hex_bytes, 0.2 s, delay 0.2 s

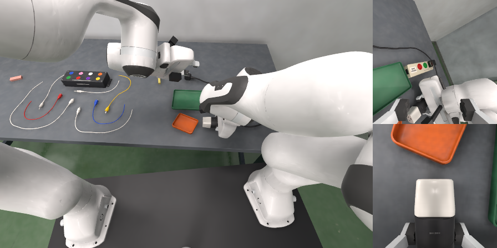R 138 620 422, -25 97 1, 6 0 100, 45. L 14 424 534, 89 37 25, 45 -79 -41, 68. Camera 652, 0 83 55, 100 0 0

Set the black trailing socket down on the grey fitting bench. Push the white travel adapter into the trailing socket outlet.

8057FB8018008008009147FF80080080080080027D
